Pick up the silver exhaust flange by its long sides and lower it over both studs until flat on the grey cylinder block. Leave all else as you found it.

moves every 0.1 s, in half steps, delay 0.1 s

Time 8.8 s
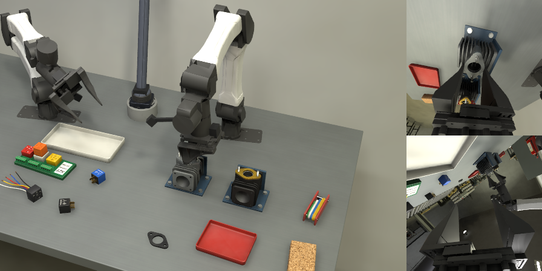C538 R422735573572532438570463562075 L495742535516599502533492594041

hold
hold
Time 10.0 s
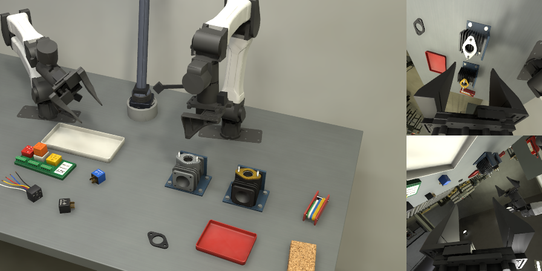C538 R422735573572532438570463562075 L498724541511599490534506594075

hold
hold
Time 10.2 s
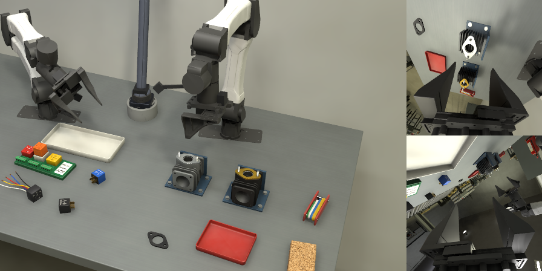C538 R422735573572532438570463562075 L498724541511599490534506594075

hold
hold
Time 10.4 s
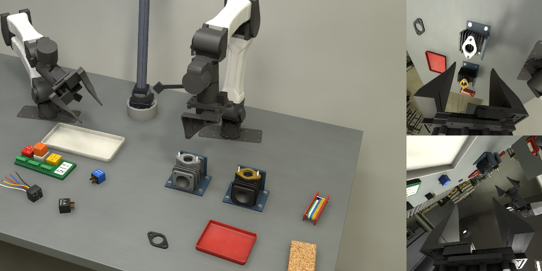C538 R422735573572532438570463562075 L498724541511599490534506594075

hold
hold
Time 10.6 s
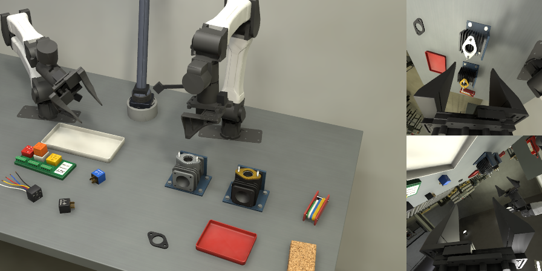C538 R422735573572532438570463562075 L498724541511599490534506594075

done
